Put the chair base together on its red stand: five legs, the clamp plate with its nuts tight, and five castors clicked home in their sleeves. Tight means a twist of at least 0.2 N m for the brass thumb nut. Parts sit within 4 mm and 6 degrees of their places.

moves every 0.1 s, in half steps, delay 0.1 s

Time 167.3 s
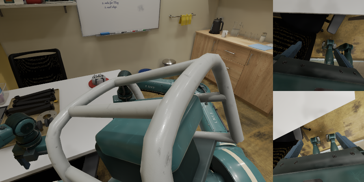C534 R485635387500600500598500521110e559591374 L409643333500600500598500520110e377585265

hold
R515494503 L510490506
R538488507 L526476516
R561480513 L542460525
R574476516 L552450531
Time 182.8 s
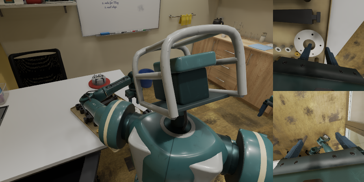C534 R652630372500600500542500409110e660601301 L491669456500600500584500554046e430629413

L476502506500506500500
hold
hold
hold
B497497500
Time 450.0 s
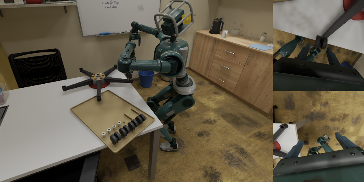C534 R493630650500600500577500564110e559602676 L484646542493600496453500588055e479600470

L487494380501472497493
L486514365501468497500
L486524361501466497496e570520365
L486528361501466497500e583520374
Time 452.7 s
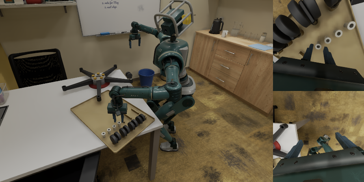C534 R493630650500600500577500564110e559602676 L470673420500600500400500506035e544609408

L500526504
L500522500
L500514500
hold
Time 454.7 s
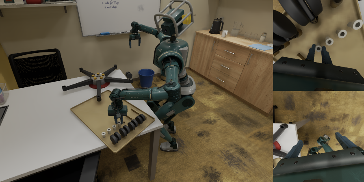C534 R493630650500600500577500564110e559602676 L470677421500600500400500505021e543609408

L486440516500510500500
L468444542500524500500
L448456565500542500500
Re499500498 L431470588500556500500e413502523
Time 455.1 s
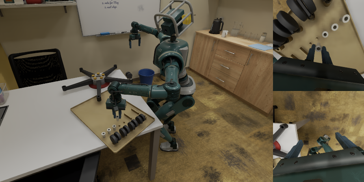C534 R493630650500600500577500564110e559602676 L463665429500600500403500523022e537609410

L420480598498562501500e398498533
L416482602498564501500
L418484603500564500500
L417482604501566502500
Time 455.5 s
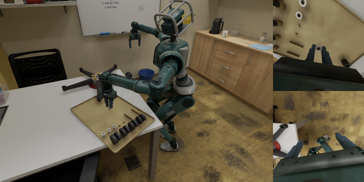C534 R493630650500600500577500564110e559602676 L449661448500600500419500559021e515609418

L417482604499566503500
L417484604499564503500
Re500502500 L419488601500562500500e414488590
L431500588500554500500
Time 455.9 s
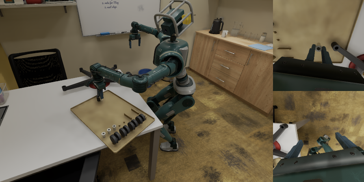C534 R493630650500600500577500564110e559602676 L432658470500600500455500589021e495608435

L445514567499542503500
L468524539499526503500
L486524516501512502500
L496514505
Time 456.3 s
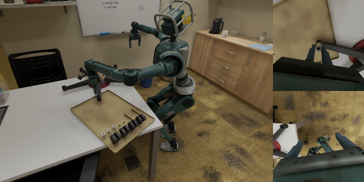C534 R493630650500600500577500564110e559602676 L422661482500600500480500598021e488609445

hold
hold
hold
hold
L513504502497500511500
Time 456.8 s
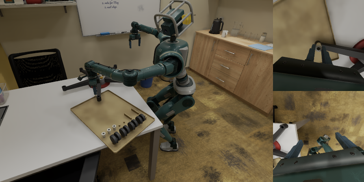C534 R493630650500600500577500564110e559602676 L422662482499600500480500598021e488609445

L523508506493500522500
L526510507496500522500
L519510506498500514500
L511510503499500507500
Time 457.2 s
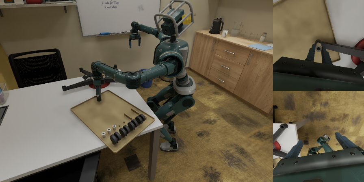C534 R493630650500600500577500564110e559602676 L426664483486599497481500598021e493610438

L505508502
L504506500
L503504501501500497500
L500504500502500490500
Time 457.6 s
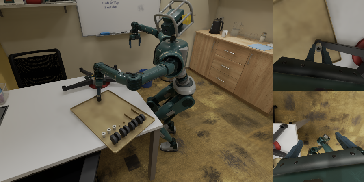C534 R493630650500600500577500564110e559602676 L427665484486599498481500598021e494611437

L497506499504500482500
L496506500505500479500
L495504498503500480500
L496502500
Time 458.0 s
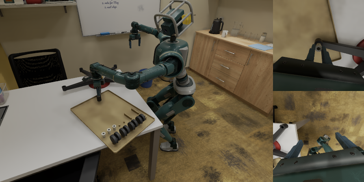C534 R493630650500600500577500564110e559602676 L426666483499600500481500598021e490611442

L497502499
hold
hold
L497508499
L499518498
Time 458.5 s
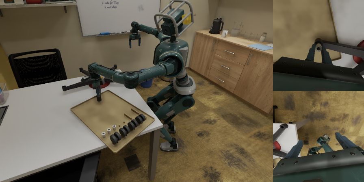C534 R493630650500600500577500564110e559602676 L426666483500600500481500598021e490612443

L500524500
L500520500
L500512500
hold
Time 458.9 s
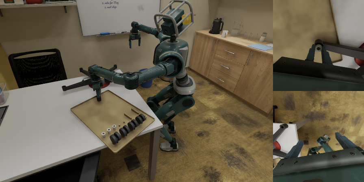C534 R493630650500600500577500564110e559602676 L426670483500600500480500598021e490613443

hold
L500504500500500500511
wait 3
L500502500
hold
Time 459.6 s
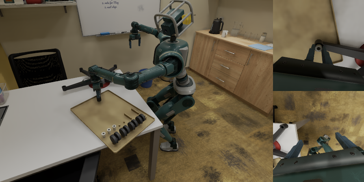C534 R493630650500600500577500564110e559602676 L426670483500600500480500598032e490613443

hold
hold
L499496503
L499484503e498486501
L507466496500496500500
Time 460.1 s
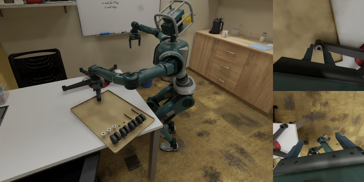C534 R493630650500600500577500564110e559602676 L426668483500600500480500598032e490613443

L518450486500486500500
L539452471502468499503
L566464450502444499500
L590480431499426498504
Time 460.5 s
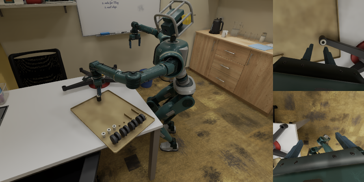C534 R493630650500600500577500564110e559602676 L434660477500600500459500591035e496609434

L601486421499418498500
L604492419501414497504
L606494418502410499500
L608494417501410497505
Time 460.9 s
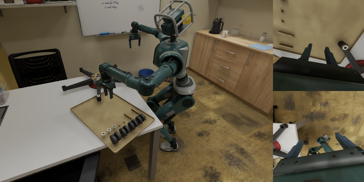C534 R493630650500600500577500564110e559602676 L455658461499600500414499551043e517609417

L608492417501412497500
L606492418501412497503
L606492418501410497500
L606492418501410497500
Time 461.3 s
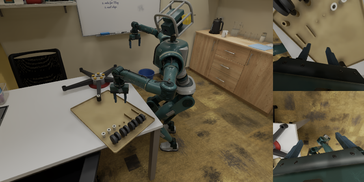C534 R493630650500600500577500564110e559602676 L477656443500600500401500490051e544608408

L606494418502412499500e639500493
L596502425502420499500e624504505
L579514439499434498500e600506511
L555524458499454498500
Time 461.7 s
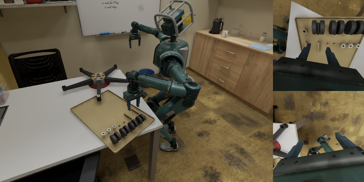C534 R493630650500600500577500564110e559602676 L496656428499600500422500437051e570608409

L529526478499476498500
L511520490
hold
L499502498500500500500
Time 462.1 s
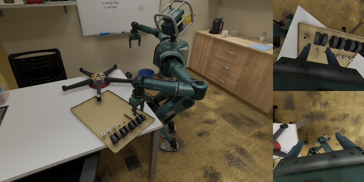C534 R493630650500600500577500564110e559602676 L500660424500600500429500429051e575608410

hold
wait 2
L501516497
L501534497
L501542497
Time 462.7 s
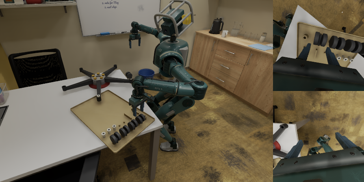C534 R493630650500600500577500564110e559602676 L500662424500600500429500429051e575608410

L501542497
L499540498
L500536500
L500522500
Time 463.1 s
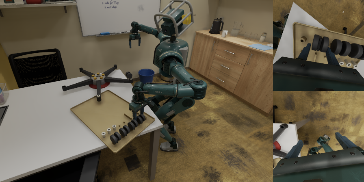C534 R493630650500600500577500564110e559602676 L500671424500600500429500429051e574607410

L500508500
hold
hold
L500500500500500500484
